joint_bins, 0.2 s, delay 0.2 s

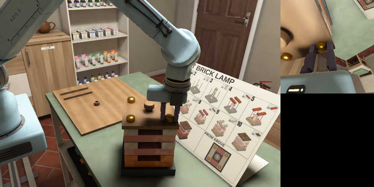R joints 37 40 -6 88 -11 60 71, 491 -374 208, 1 0 -100, 74 -67 0, 25. Torso joints 576. Base. Camera 118 -741 544, 51 73 -46, 83 -56 2

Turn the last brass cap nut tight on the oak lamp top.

113 129 102 132 150 128 198 0 128 128 128 128
